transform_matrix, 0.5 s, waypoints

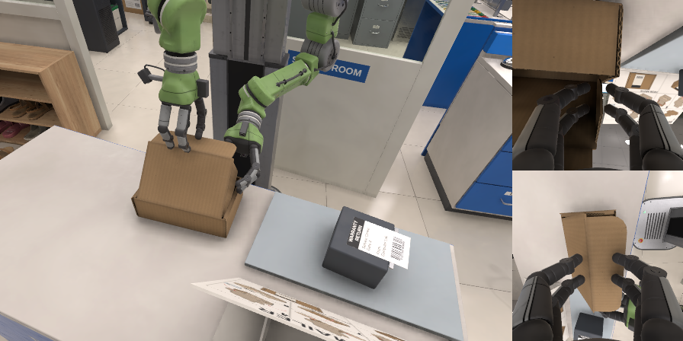R 461 4 177, 14 0 -99, -99 2 -14, 42, tips 18 -29 146, 18 29 147, -18 29 147, -18 -29 146. L 486 118 96, 92 1 -38, -3 100 -4, 22, tips 18 19 147, 18 -19 147, -18 -20 146, -18 19 147. Base. Camera 933 253 573, -72 -13 -68, -24 97 6
right matrix: -0.020 -0.990 0.137 0.461 -1.000 0.021 0.000 0.004 -0.003 -0.137 -0.991 0.177; gripper: 0.042; thumb: 0.018 -0.029 0.146; index: 0.018 0.029 0.147; middle: -0.018 0.029 0.147; ring: -0.018 -0.029 0.146
left matrix: -0.380 -0.034 0.924 0.486 -0.052 0.999 0.015 0.118 -0.924 -0.042 -0.381 0.096; gripper: 0.022; thumb: 0.018 0.019 0.147; index: 0.018 -0.019 0.147; middle: -0.018 -0.020 0.146; ring: -0.018 0.019 0.147
base: 0.000 0.000 0.000

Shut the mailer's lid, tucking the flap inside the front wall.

right matrix: -0.025 -0.990 0.142 0.460 -1.000 0.025 -0.004 0.003 0.001 -0.142 -0.990 0.172; gripper: 0.043; thumb: 0.018 -0.030 0.146; index: 0.018 0.030 0.147; middle: -0.018 0.032 0.148
left matrix: -0.495 0.034 0.868 0.436 0.137 0.990 0.039 0.149 -0.858 0.138 -0.494 0.117; thumb: 0.019 0.020 0.147; middle: -0.018 -0.018 0.147
